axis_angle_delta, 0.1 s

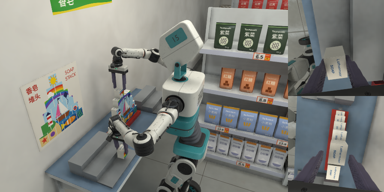R 501 12 345, 0 0 -100, 100 -2 0, 66. L 320 337 86, 1 -17 -98, 100 4 0, 45. Base. Camera -263 1269 1059, 37 -80 -48, -91 -41 -2

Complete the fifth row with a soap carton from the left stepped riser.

right position: -1.4 -3.4 1.4; rotation: 0.06 0.22 -0.97 1.1
left position: 1.4 -2.8 3.9; rotation: 0.16 0.13 -0.98 0.3; gripper: 4.0
base: 0.0 0.0 0.0
